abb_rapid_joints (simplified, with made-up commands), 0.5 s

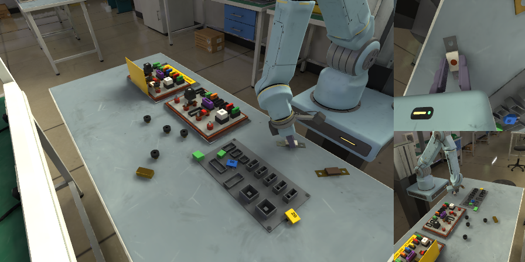R joints 5 36 3 136 23 34 4, 355 44 18, -29 30 -91, 71 71 1, 21. Torso joints 491. Base. Camera 871 320 533, -41 -64 -65, -81 58 -6
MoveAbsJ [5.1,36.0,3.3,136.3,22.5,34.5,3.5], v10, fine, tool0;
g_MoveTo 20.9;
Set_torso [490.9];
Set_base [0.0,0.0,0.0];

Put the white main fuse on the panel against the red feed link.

MoveAbsJ [3.7,32.9,0.6,133.1,11.1,43.1,1.0], v30, fine, tool0;
g_MoveTo 0.0;
Set_base [0.0,0.2,0.0];
